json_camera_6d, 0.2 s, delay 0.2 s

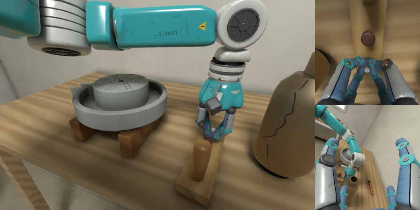R 334 -195 48, -83 -16 54, 56 -14 82, 126, tips 0 -73 123, 72 0 123, 0 72 123, -72 0 123. L 124 61 341, 0 89 47, -96 13 -25, 7, tips 0 9 123, 10 0 122, 0 -11 123, -10 0 123. Base. Head 28 28. Camera 262, 0 -88 -47
{"right": {"position": [0.334, -0.195, 0.048], "rotation": [0.057, -0.978, -0.201, 0.556, -0.136, 0.820], "gripper": 0.126, "thumb": [0.000, -0.073, 0.123], "index": [0.072, 0.000, 0.123], "middle": [0.000, 0.072, 0.123], "ring": [-0.072, 0.000, 0.123]}, "left": {"position": [0.124, 0.061, 0.341], "rotation": [0.281, 0.447, -0.849, -0.960, 0.128, -0.250], "gripper": 0.007, "thumb": [0.000, 0.009, 0.123], "index": [0.010, 0.000, 0.122], "middle": [0.000, -0.011, 0.123], "ring": [-0.010, 0.000, 0.123]}, "base": [0.000, 0.000, 0.000], "head": [0.487, 0.487]}

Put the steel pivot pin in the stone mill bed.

{"right": {"position": [0.334, -0.195, 0.048], "rotation": [0.056, -0.978, -0.202, 0.556, -0.137, 0.820], "gripper": 0.126, "thumb": [0.000, -0.073, 0.123], "index": [0.072, 0.000, 0.123], "middle": [0.000, 0.072, 0.123], "ring": [-0.072, 0.000, 0.123]}, "left": {"position": [0.124, 0.045, 0.333], "rotation": [0.281, 0.447, -0.849, -0.960, 0.128, -0.250], "gripper": 0.000, "thumb": [0.000, -0.003, 0.117], "index": [-0.006, 0.000, 0.113], "middle": [0.000, 0.006, 0.113], "ring": [0.005, 0.000, 0.114]}, "base": [0.000, 0.000, 0.000], "head": [0.485, 0.487]}
